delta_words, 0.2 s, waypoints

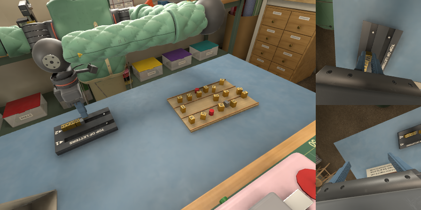R -592 168 295, 0 100 0, 93 0 36, 110. L -291 378 413, 0 100 0, 47 0 -88, 17. Camera 442, -6 66 75, 100 8 0

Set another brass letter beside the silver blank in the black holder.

R right 0 L right 1 away 1 close 7
